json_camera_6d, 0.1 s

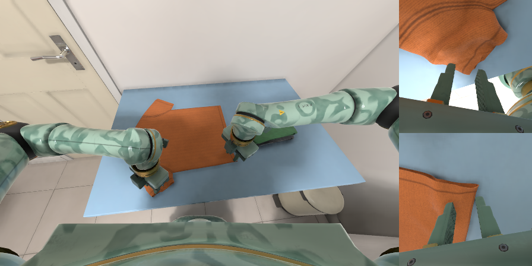R 125 80 503, 0 55 83, 55 69 -46, 30. L -156 175 442, -13 71 70, 82 47 -32, 30. Base. Head 0 56. Camera 507, 0 -56 -83
{"right": {"position": [0.125, 0.080, 0.503], "rotation": [0.834, -0.461, 0.303, 0.552, 0.693, -0.464], "gripper": 0.030}, "left": {"position": [-0.156, 0.175, 0.442], "rotation": [0.552, -0.530, 0.644, 0.823, 0.470, -0.318], "gripper": 0.030}, "base": [0.000, 0.000, 0.000], "head": [0.000, 0.977]}

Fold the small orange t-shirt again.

{"right": {"position": [0.124, 0.080, 0.502], "rotation": [0.905, -0.358, 0.230, 0.425, 0.754, -0.500], "gripper": 0.030}, "left": {"position": [-0.155, 0.175, 0.441], "rotation": [0.626, -0.475, 0.619, 0.764, 0.533, -0.363], "gripper": 0.030}, "base": [0.000, 0.000, 0.000], "head": [0.002, 0.978]}
